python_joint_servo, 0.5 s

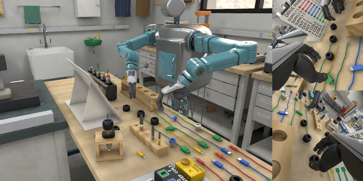R joints 85 -3 -87 75 60 -56 28, 491 165 83, 0 0 -100, 57 82 0, 32, tips 15 23 124, 24 70 125, 7 70 125. L joints 85 89 -87 101 106 -47 -31, 452 439 102, 0 0 -100, -82 57 0, 48, tips 15 -15 124, 24 -78 125, 7 -78 125. Torso joints 301. Base. Camera 1042 1175 521, -46 -82 -34, -87 49 0
right.servo_j([1.480, -0.056, -1.526, 1.313, 1.052, -0.982, 0.494])
right.gripper.move(0.032)
right.move_thumb(0.015, 0.023, 0.124)
right.move_index(0.024, 0.070, 0.125)
right.move_middle(0.007, 0.070, 0.125)
left.servo_j([1.477, 1.552, -1.515, 1.764, 1.849, -0.827, -0.536])
left.gripper.move(0.048)
left.move_thumb(0.015, -0.015, 0.124)
left.move_index(0.024, -0.078, 0.125)
left.move_middle(0.007, -0.078, 0.125)
torso.move(0.301)
base.move(0.000, 0.000, 0.000)

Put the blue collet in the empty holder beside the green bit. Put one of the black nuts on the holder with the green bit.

right.servo_j([1.480, -0.056, -1.526, 1.312, 1.053, -0.981, 0.493])
right.move_index(0.024, 0.071, 0.125)
left.servo_j([1.477, 1.551, -1.515, 1.763, 1.848, -0.827, -0.535])
left.move_thumb(0.016, -0.014, 0.124)
left.move_middle(0.007, -0.077, 0.125)
base.move(0.014, 0.135, 0.001)
